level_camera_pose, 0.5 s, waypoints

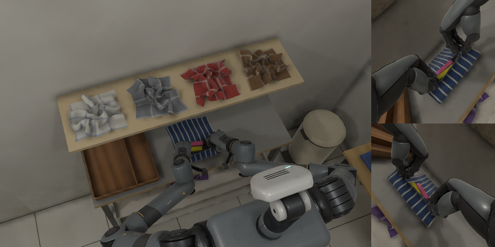R 156 1443 679, -13 98 15, -63 -20 75, 0, tips 17 42 122, 24 57 124, 6 55 124, -13 51 121. L 37 1444 641, 1 98 19, 0 19 -98, 0, tips 16 -38 124, 24 -51 125, 6 -49 124, -13 -48 121. Base. Camera 1501, 2 88 48, 100 -3 0
R539861420487598515437480575000t500500500i500500500m500500500r500500500 L509861410501598519500519402000t500500500i500500500m500500500r500500500 B500500500

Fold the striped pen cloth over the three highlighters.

R537861426494600508436490576000t500504499i500497499m500498499r500501500 L507861416500600509499509400000t501490497i499507498m500500499r500499500
